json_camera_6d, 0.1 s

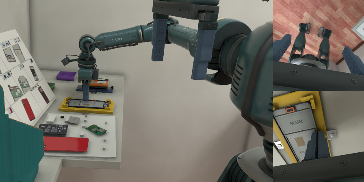R -197 23 1134, -8 95 31, -3 -31 95, 2. L 65 -48 477, -8 95 31, -44 -32 84, 110. Camera 421, 8 -95 -31
{"right": {"position": [-0.197, 0.023, 1.134], "rotation": [-0.996, -0.067, -0.055, -0.031, -0.314, 0.949], "gripper": 0.002}, "left": {"position": [0.065, -0.048, 0.477], "rotation": [-0.893, 0.073, -0.445, -0.444, -0.315, 0.839], "gripper": 0.110}}

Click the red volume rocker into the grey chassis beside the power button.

{"right": {"position": [-0.197, 0.023, 1.134], "rotation": [-0.996, -0.066, -0.055, -0.032, -0.314, 0.949], "gripper": 0.009}, "left": {"position": [0.065, -0.048, 0.478], "rotation": [-0.893, 0.073, -0.444, -0.443, -0.315, 0.839], "gripper": 0.110}}
